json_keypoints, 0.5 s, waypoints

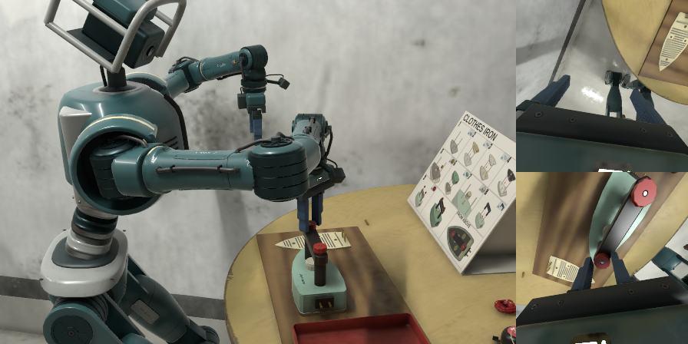R 414 -107 925, 0 0 -100, -75 -66 0, 33. L 340 297 1008, 0 1 -100, 0 -100 -1, 110. Base. Camera 203 -1235 1467, 9 93 -35, 99 -10 -4
{"right": {"points": [414.0, -107.0, 1045.4, 433.8, -89.3, 925.4, 393.9, -124.4, 925.4]}, "left": {"points": [340.8, 296.5, 1128.1, 340.3, 232.2, 1007.7, 340.4, 362.2, 1008.5]}, "base": [0.0, 0.0, 0.000]}

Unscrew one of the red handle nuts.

{"right": {"points": [413.9, -107.0, 1045.6, 423.8, -104.8, 925.6, 404.0, -108.7, 925.6]}, "left": {"points": [340.7, 296.3, 1128.3, 340.4, 232.0, 1007.9, 340.5, 362.0, 1008.7]}, "base": [-0.2, 0.1, 0.000]}
